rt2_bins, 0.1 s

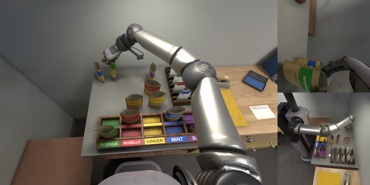R 615 100 143, 47 24 -85, -47 88 -1, 28, tips 12 16 104, 20 57 105, 5 56 105, -8 34 54. Base. Head -4 57. Camera 123 -5 591, 54 -4 -84, -7 -100 0

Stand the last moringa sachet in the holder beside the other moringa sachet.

0 116 128 135 128 128 106 213 129 127 128 128 128 128 128 128 128 128 128 128 128 128 128 128 128
